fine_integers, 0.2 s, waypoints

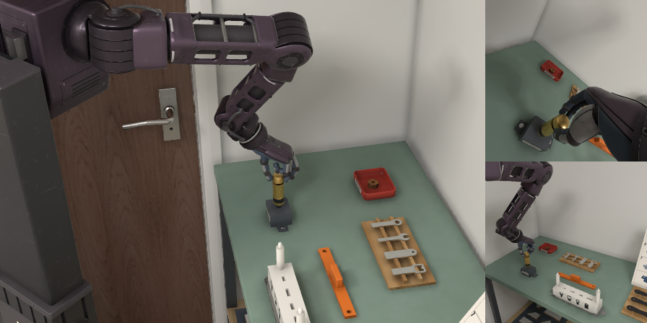R 402 -253 981, -1 0 -100, 67 -75 0, 23, tips 13 21 105, 20 56 106, 5 57 105, -8 34 55, -18 33 50. Base. Camera -755 -1163 2041, 62 54 -57, 64 -77 -4
40167,-25347,98099,-29329,-11191,95,2269,1304,2111,10479,2016,5595,10589,528,5685,10504,-822,3415,5502,-1776,3275,4976,0,0,0

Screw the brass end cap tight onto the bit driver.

40279,-25394,98084,-29333,-11226,22,1864,1190,2007,10472,2008,5255,10577,529,5269,10507,-829,3436,5406,-1802,3322,4938,-5,-2,5
